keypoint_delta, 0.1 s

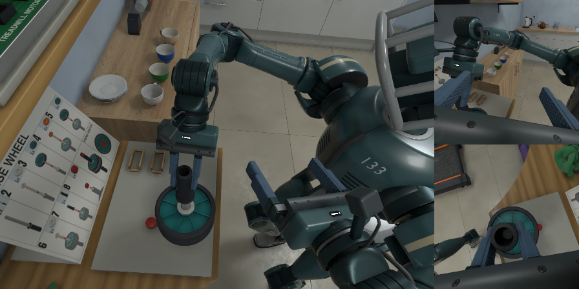R -33 493 267, -6 87 -49, -99 -1 12, 31. L 135 359 222, -30 22 93, 94 24 25, 110. Base. Camera 1625, 6 80 59, 100 -7 0

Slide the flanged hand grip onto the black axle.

R500539501470500504532500496 L500500500 B500500500
